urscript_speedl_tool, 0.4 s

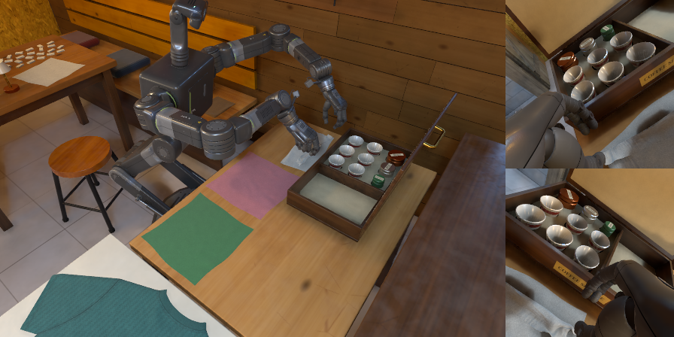R 182 815 1017, 7 99 10, 84 0 -54, 33, tips 15 23 124, 23 69 125, 6 72 126, -10 40 66, -21 39 59. L 306 814 1184, -8 99 -9, -74 0 68, 31, tips 15 -24 124, 24 -70 125, 7 -70 125, -10 -40 66, -22 -40 59. Base. Camera 899, -2 67 75, 100 2 0

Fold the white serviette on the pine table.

speedl(in_tool([0.000, 0.002, -0.003, 0.00, 0.00, 0.00]), a=5) # right
rq_move(171) # right
set_thumb([0.000, 0.000, 0.000]) # right
set_index([0.000, 0.000, 0.000]) # right
set_middle([0.000, 0.000, 0.000]) # right
set_ring([0.000, 0.000, 0.000]) # right
set_little([0.000, 0.000, 0.000]) # right
speedl(in_tool([0.000, 0.001, -0.001, 0.00, 0.00, 0.00]), a=5) # left
rq_move(171) # left
set_thumb([0.000, 0.000, 0.000]) # left
set_index([0.000, 0.000, 0.000]) # left
set_middle([0.000, 0.000, 0.000]) # left
set_ring([0.000, 0.000, 0.000]) # left
set_little([0.000, 0.000, 0.000]) # left
set_base([0.000, 0.000, 0.000])
